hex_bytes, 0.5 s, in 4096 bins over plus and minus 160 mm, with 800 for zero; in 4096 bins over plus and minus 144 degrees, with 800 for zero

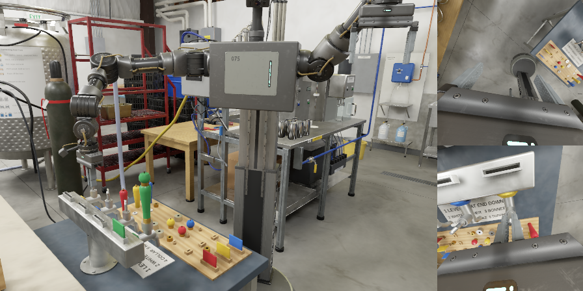R -467 437 1058, 0 100 1, -76 0 65, 8. L 392 -16 773, 0 100 0, -95 0 31, 110. Base. Camera 655, 0 26 97, 100 -1 0

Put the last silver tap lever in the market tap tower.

800800800800800800CAB800800800800800800000800800800
